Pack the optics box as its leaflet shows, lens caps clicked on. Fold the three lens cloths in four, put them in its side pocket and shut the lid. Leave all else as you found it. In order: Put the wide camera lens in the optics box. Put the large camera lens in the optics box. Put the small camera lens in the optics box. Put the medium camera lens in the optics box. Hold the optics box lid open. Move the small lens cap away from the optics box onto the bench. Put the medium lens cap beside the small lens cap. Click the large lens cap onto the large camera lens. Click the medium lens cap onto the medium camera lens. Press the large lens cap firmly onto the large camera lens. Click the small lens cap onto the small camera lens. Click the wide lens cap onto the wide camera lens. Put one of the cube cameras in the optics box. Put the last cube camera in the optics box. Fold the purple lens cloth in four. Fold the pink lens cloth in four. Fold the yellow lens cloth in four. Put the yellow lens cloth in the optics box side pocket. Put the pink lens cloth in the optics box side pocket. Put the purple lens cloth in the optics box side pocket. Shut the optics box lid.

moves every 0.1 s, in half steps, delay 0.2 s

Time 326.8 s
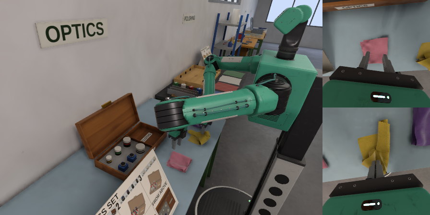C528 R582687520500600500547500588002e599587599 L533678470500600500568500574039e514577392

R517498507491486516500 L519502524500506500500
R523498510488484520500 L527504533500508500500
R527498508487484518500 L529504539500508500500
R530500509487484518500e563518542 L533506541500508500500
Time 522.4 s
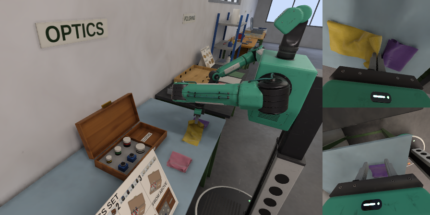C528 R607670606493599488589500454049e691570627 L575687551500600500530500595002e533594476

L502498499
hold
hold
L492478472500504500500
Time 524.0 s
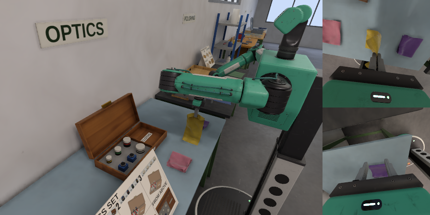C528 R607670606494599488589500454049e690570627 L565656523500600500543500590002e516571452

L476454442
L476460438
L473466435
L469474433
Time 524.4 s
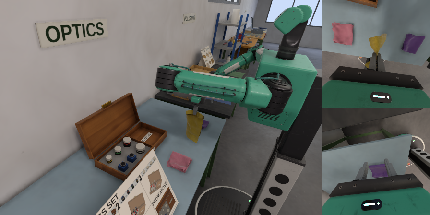C528 R607670606494599488589500454049e690570627 L560645511500600501546499589002e512563438

L470482434
L482492457498502501500
L494498485
hold
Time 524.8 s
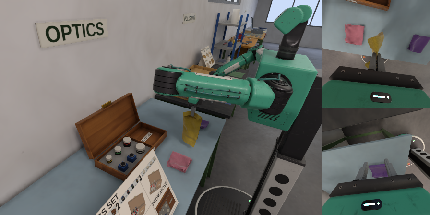C528 R607670606494599488589500454049e690570627 L554640497500600501546499589002e510559421

hold
hold
hold
L500498496
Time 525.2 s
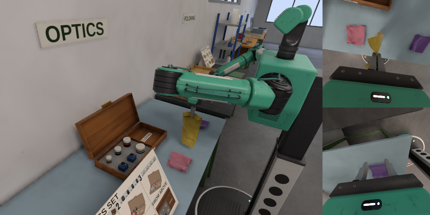C528 R607671606494599488589500454049e690570627 L554640497500600500546500589002e510558419

L500498496
hold
hold
L498498492
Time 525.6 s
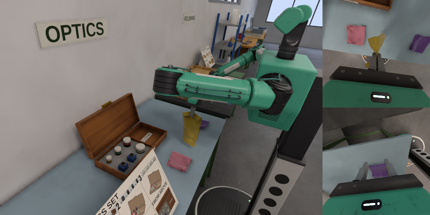C528 R607670606494599488589500454049e690570627 L554640497500600500546500589002e510558419

L482498462e501494454
L476500450e501496438
L515500524e499502537
L557500603e502504641
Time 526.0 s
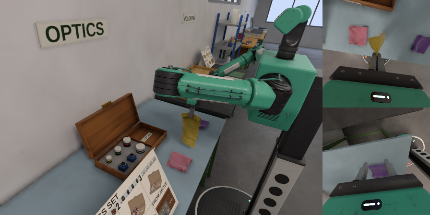C528 R607671606494599488589500454049e690570627 L551640492500600500546500589002e510558415

L522500538e499500546
L451498408e500494376
L457498405e498532381
Re496498500 L526498532e496604543
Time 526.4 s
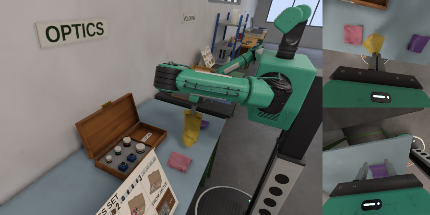C528 R607672608493599487589500454049e690569627 L554640499499600499546501589002e511558425

L563500616e500626638
L515500533e502568517
L451498406500500500500
L469496424
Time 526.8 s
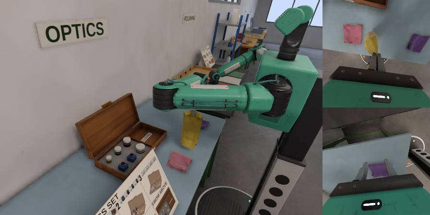C528 R607670606494599488589500454049e690570627 L557640503500600499547501588002e510574424

L531498538
L537500566
L499500503
L482500466
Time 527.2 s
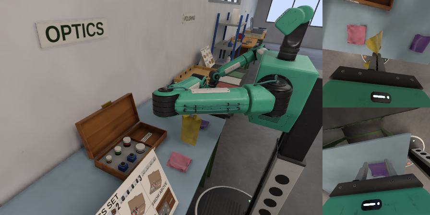C528 R607669604494599488589500454049e690570627 L555640498500600500546500589002e510576416

L497498481
L506498499
L506498506
hold
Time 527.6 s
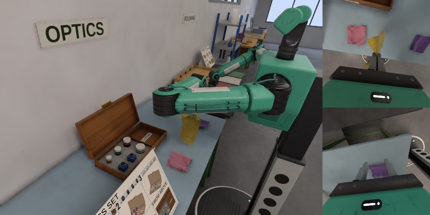C528 R607670606494599488589500454049e690570627 L553640496500600500546500589002e510576414

hold
hold
hold
hold
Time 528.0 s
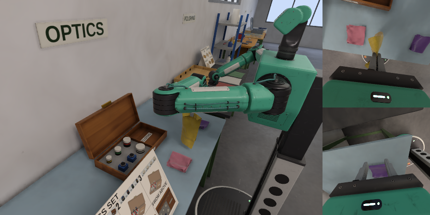C528 R607671606494599488589500454049e690570627 L554640497500600500546500589002e510576415

hold
hold
hold
hold
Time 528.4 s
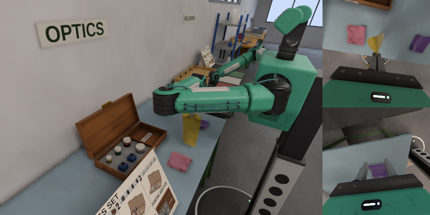C528 R607670606494599488589500454049e690570627 L553640497500600500546500589002e510576415

hold
hold
hold
hold
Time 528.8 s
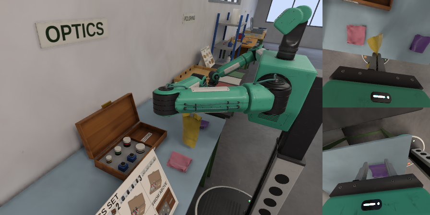C528 R607670606494599488589500454049e690570627 L553640497500600500546500589002e510576415

hold
hold
hold
hold
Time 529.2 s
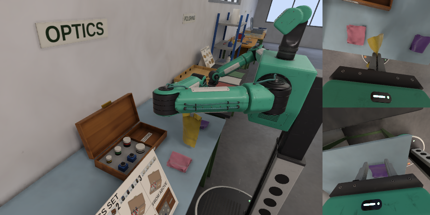C528 R607670606494599488589500454049e690570627 L553640497500600500546500589002e510576415

hold
hold
hold
hold
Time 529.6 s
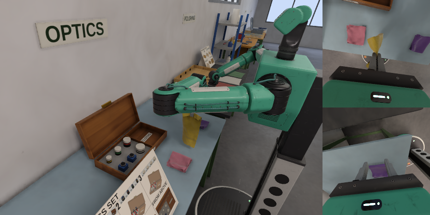C528 R607670606494599488589500454049e690570627 L553640497500600500546500589002e510576415

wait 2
L491502480500506500500
L481508460500510500500
L476514450
L475520448
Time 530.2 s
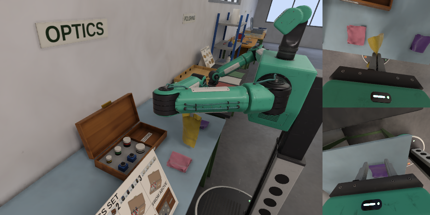C528 R607671606494599488589500454049e690570627 L553640495500600499548501588002e510576413

L478522455500502500500
L483524464
L491528478
L498528492
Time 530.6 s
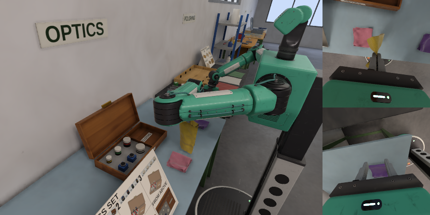C528 R607670606494599488589500454049e690570627 L547645485500600500551500586002e512578400

L505524504e498508510
L510522515
L516518526
L520514534
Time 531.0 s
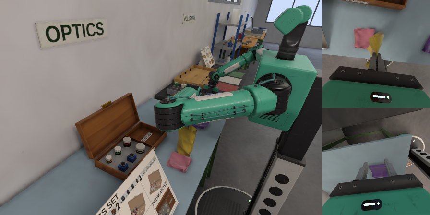C528 R607670606494599488589500454049e690569627 L546651483500600499551500586002e513580398

L525510543
L527508547
L527508547
L527510547
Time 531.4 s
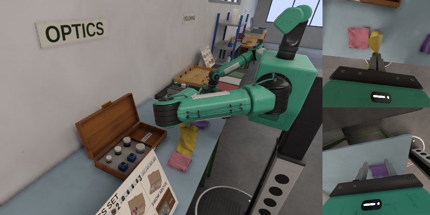C528 R607670606494599488589500454049e690569627 L550654491500600499551501586002e512584408

L527512547
L526514545
L525516539
L521516532
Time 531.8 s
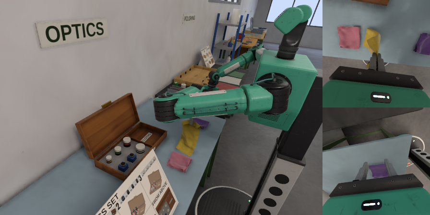C528 R607670606494599488589500454049e690569627 L556657502500600499551501586002e512587422

L511508517
hold
hold
hold
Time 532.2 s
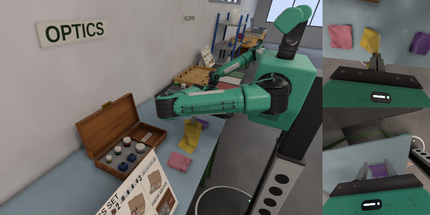C528 R607670606494599488589500454049e690569627 L560660509500600499551501586002e513590431

hold
hold
hold
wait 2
L493472486500510500500
